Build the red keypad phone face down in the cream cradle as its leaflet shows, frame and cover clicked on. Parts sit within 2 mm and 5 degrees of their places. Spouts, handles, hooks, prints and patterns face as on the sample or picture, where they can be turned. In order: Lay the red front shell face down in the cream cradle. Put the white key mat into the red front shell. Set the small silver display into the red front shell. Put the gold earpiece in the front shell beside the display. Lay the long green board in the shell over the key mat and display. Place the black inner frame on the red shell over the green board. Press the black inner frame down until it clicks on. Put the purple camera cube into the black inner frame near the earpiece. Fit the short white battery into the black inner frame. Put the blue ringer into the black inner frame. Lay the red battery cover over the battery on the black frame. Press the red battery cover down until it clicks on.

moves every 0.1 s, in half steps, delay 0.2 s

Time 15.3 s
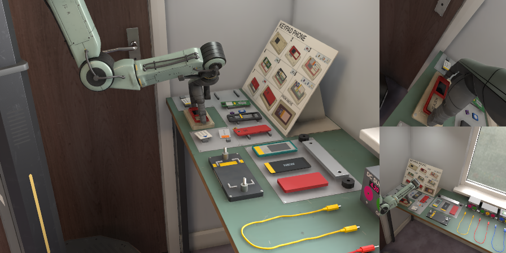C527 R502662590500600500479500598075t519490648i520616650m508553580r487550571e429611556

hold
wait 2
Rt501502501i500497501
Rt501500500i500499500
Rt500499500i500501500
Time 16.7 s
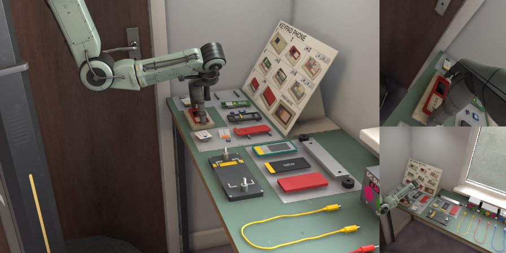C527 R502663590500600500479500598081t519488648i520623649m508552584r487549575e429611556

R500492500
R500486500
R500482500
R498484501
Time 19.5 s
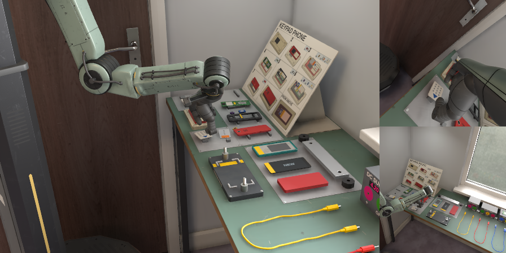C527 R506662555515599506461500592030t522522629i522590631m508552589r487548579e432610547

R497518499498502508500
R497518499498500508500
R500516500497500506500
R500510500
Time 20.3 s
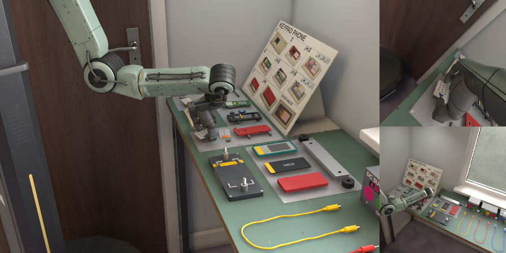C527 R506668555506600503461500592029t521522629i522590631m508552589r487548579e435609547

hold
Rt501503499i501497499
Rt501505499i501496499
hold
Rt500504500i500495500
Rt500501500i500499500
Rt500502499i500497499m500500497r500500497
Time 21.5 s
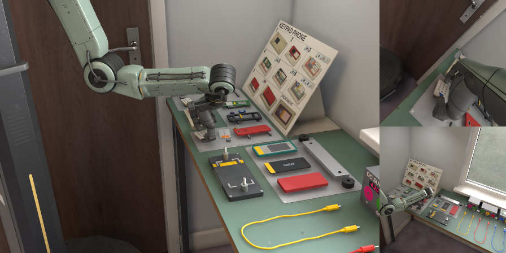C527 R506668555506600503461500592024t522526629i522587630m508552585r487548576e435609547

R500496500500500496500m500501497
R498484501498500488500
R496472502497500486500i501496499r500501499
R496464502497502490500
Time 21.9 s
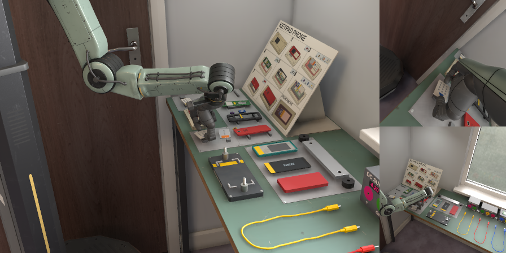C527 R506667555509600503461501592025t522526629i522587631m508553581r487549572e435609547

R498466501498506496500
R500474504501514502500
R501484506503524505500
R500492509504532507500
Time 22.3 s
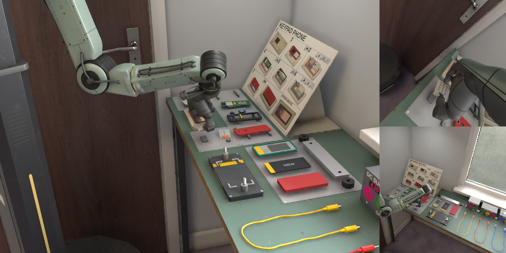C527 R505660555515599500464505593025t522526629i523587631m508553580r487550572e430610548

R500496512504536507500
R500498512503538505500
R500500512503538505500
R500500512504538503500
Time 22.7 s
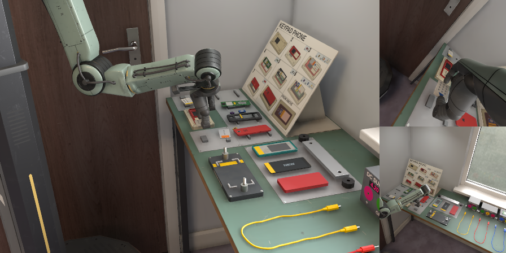C527 R505658557510600500489502599025t522526629i523587631m508553580r487550572e427611548

R499500510503536501500
R499500510501536502500
R500500512500538500500
R500500512500538500500
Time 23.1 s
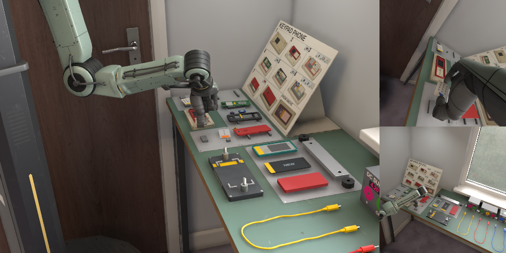C527 R505658559507600499518500598025t522526629i523587631m508553580r487550572e420612550

R498500513500538500500
R498500513499536498500
R497500511499536498500
R500500512502538499500
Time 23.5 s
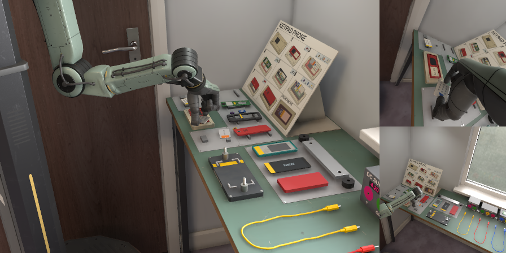C527 R505658562506600497546500589025t522526629i523587631m508553580r487550572e411613553

R500500512502538499500
R499500510500538500500
R500500512499536498500
R500500512499536498500
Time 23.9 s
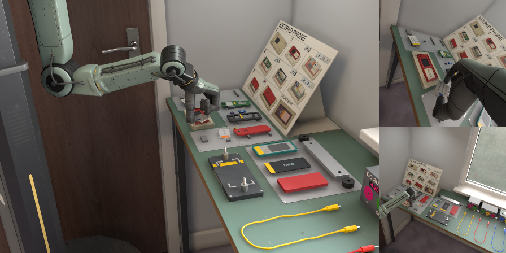C527 R505658564505600496569500572025t522526629i523587631m508553580r487550572e402613554

R498500513500538500500
R500500512500538500500
R499500510500538500500
R499500510499536498500
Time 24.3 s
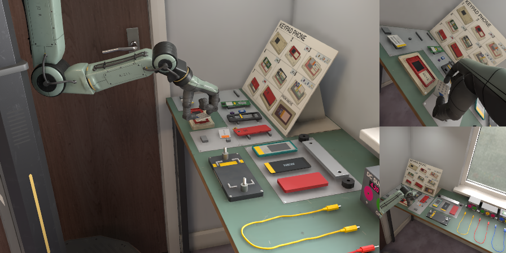C527 R505658567503600495587500549025t522526629i523587631m508553580r487550572e395613555

R498500513499536498500
R500500512502538499500
R500500512502538499500
R500500512500538500500
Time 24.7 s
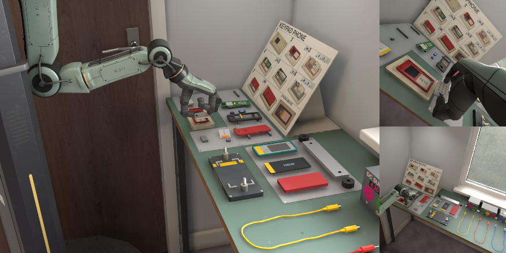C527 R504658569502600494597500523025t522526629i523587631m508553580r487550572e390612553

R500500512500538500500
R500500512500538500500
R500500512500538500500
R500500512500538500500
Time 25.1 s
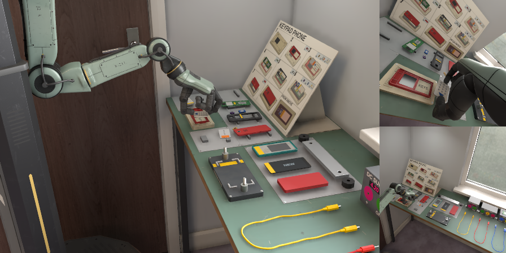C527 R504658572500600494600499494025t522526629i523587631m508553580r487550572e391612550

R500500512500538500500
R500500512500536500500
R500500512501536502500
R499500510501538502500
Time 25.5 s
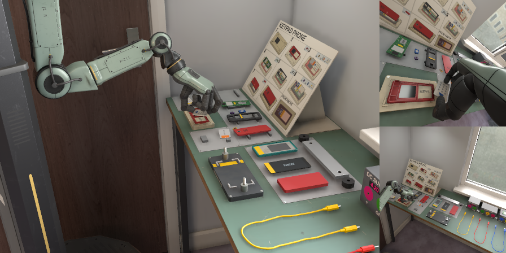C527 R504658574499600494594499465025t522526629i523587631m508553580r487550572e396613550

R500500512500538500500
R500500512498536501500
R500500512499536503500
R501498511501538502500
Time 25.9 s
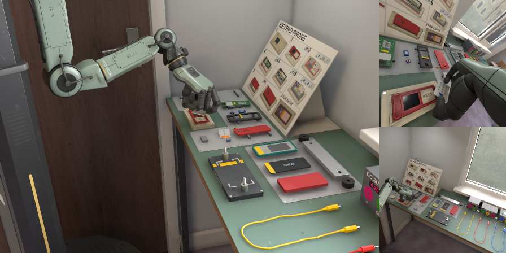C527 R504658577498600495580499440025t522526629i523587631m508553580r487550572e403613553

R500500509500538500500
R499500510500538500500
R500502512501538502500
R500504512501536502500
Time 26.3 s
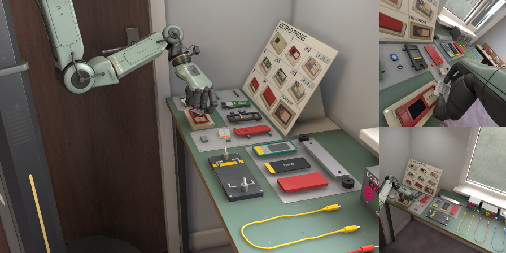C527 R503658579496600496559499419025t522526629i523587631m508553580r487550572e411613557

R499510510498536501500
R499518510498534501500
R500520509501528502500
R501520506501522502500
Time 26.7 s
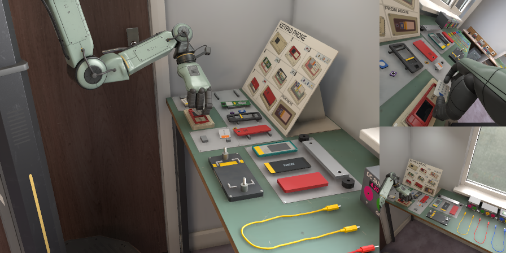C527 R503659581495600498534499406025t522526629i523587631m508553580r487550572e419612563

R499516503500514500500
R499510503500506500500
R498506501
R500504500
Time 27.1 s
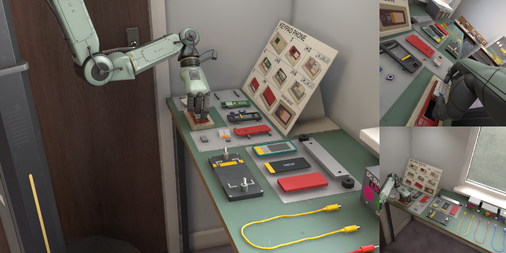C527 R503663583495600498520500402025t522526629i523587631m508553580r487550572e424611566

hold
hold
R500498500500502500500
hold
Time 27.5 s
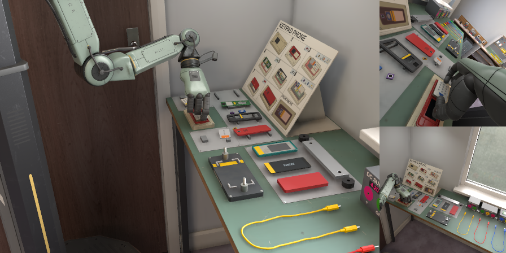C527 R503664583494600499520500402025t522526629i523587631m508553580r487550572e424611566

hold
R500504500
R500506500499500498500
R498506501500500496500
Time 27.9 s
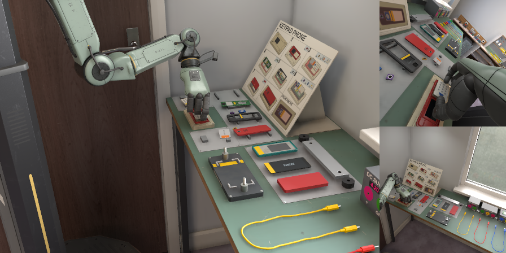C527 R503664583494600499519500402025t522526629i523587631m508553580r487550572e424611566

R497508499
R499506498499500498500
R500504500499500498500
hold
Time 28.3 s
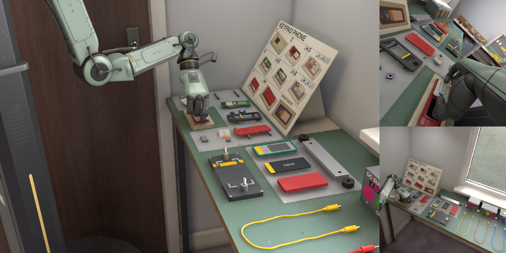C527 R503666583496600498519499402025t522526629i523587631m508553580r487550572e423611566

hold
Rt500502500i500497499
Rt500501500i500499500
Rt500499500i500501500
hold
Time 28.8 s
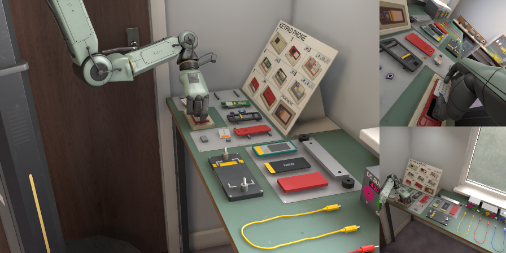C527 R503666583497600498519499402025t522526629i523587631m508553580r487550572e423611566

Rt500499500i500502500
Rt500498500i500502500
Rt500497500i500503500
Rt500498500i500503501
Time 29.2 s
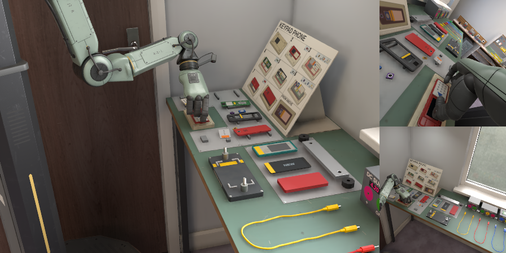C527 R503666583497600498519499402026t522525629i523587630m508553580r487550572e423611566

Rm500500501r500500501
Ri499501500m500499505r500499504
Rm500499506r500499506
Rm500500506r500499506
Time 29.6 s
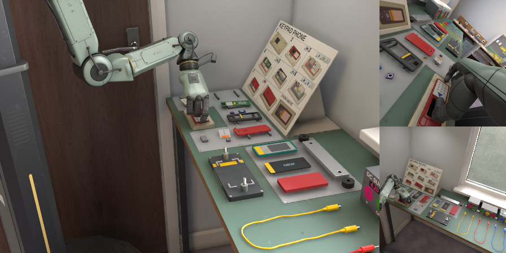C527 R503666583497600498519499402030t522523629i523590631m508553580r487550572e423611566

Ri500499500m500500505r500499504
R500498500t500501500i500498500
R500490500t500505500i500495500m500500502
R500480500r500500501
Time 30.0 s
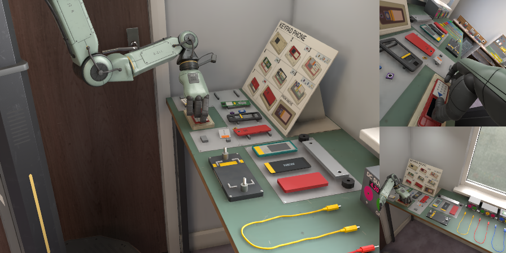C527 R503666583497600498519499402030t522523629i522590630m508553588r487549579e423611566

R502470499499496498500t500503500i500496500
R503468496499492498500t500500499i500499500
R505474493501486497500t500502499i500497499m500500498r500500498
R510482485503478496500t500501500i500499500m500500501r499500500
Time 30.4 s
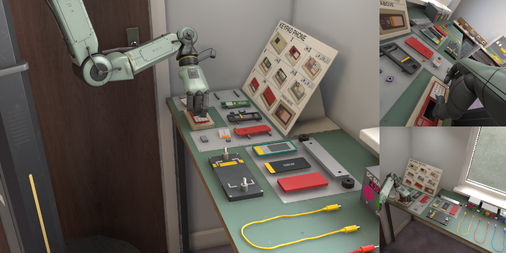C527 R503662583498600498520498402023t522527629i522585631m508553589r487548580e423611566

R513492482502470495500i500498499m500499500r500500499
R514498481502466495500i500501500m500500501r500500501
R513500479503464494500
R515500478505464493500
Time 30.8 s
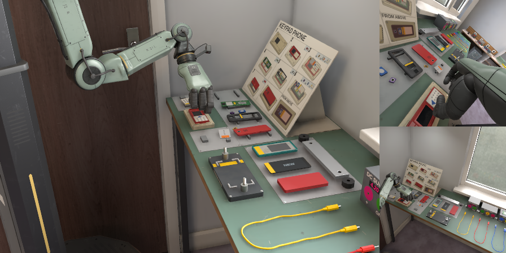C527 R506658579501600499539499408020t522528629i523583630m508552589r486548579e418612562

R515500478505464493500
R515500478503464494500
R515500478503464494500
R515500478505464493500
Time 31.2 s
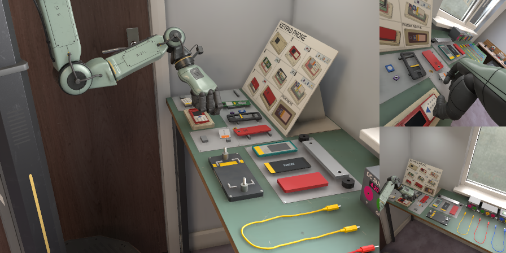C527 R509658575505600503563499422021t522528629i523584630m508552590r487548580e409613556

R515500478506464494500
R517500477506464494500
R518500479506464494500
R518502479507464496500
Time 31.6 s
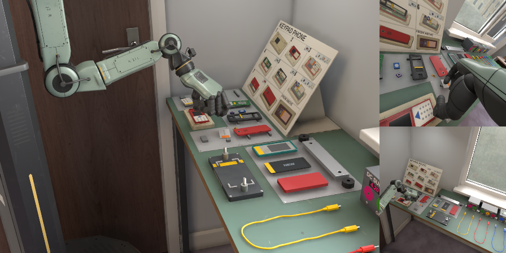C527 R513658570507599508582499443021t522528629i523584630m508552590r487548580e401613553

R515502478508464498500
R515502478508464498500
R517502477505464497500
R519506476505464497500
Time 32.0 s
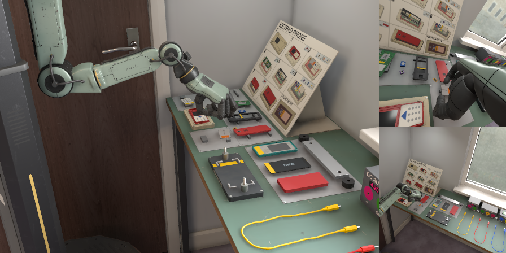C527 R517658566505599516595500468021t522528629i523584630m508552590r487548580e399613553

R518512479506466499500
R517516481506468499500
R512518484504474500500
R508518489503482501500
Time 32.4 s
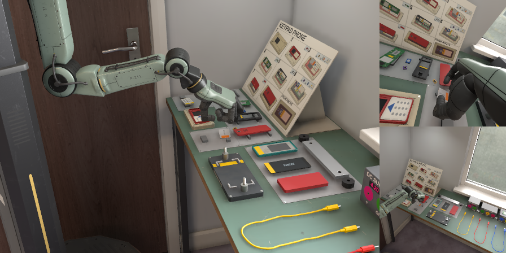C527 R520660561502598521600500494021t522528629i523584630m508552590r487548580e403614554

R504514495502490499500
R503506496
R499504498
R500502500500500500500
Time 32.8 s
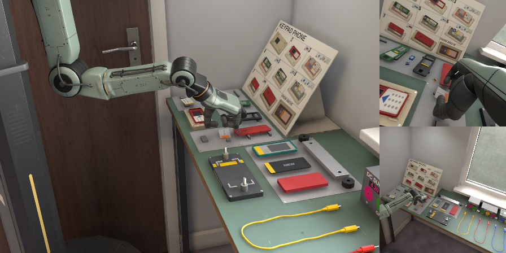C527 R522663559499597523600499506021t522528629i523584630m508552590r487548580e408613553

hold
hold
R498504501
R498508501
R499514503
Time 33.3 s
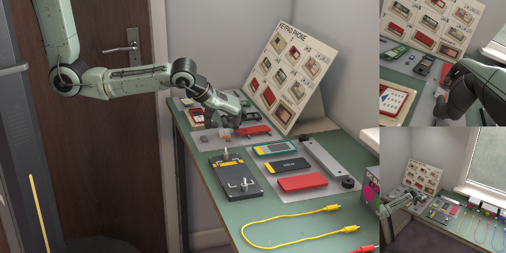C527 R522663559499597524600499506021t522528629i523584630m508552590r487548580e408613553

R499516503
R499516503
R498514501
R498510501
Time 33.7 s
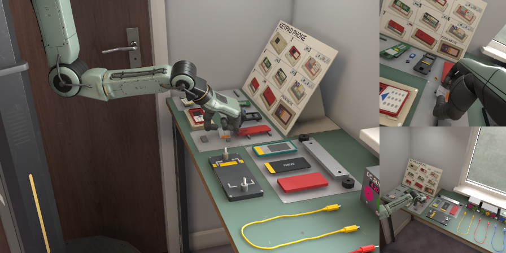C527 R522666559499597524600499506021t522528629i523584630m508552590r487548580e408613553

R500506500
hold
hold
hold
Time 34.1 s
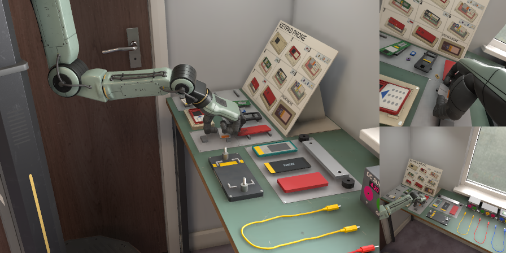C527 R522669560499597524600499506021t522528629i523584630m508552590r487548580e407613554

Rt500503500i500497500
Rt500505500i500496500
Ri500496501
Rt500503500i500496501
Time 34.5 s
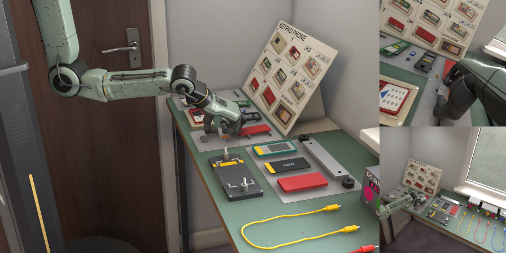C527 R522669559499597524600499506021t522528629i523584630m508552590r487548580e408613553

Ri500495500
Rt500502500i501494500
Rt500497500i501494500
Ri501495500
